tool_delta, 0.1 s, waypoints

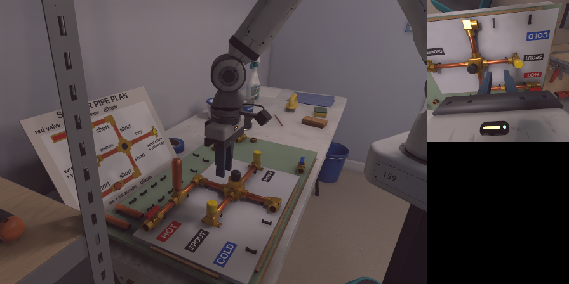R 35 339 616, 1 100 0, -46 0 -89, 26. Base. Camera 509, 1 40 91, 100 -3 0

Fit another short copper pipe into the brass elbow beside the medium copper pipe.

R386568460500499500500 B501500500
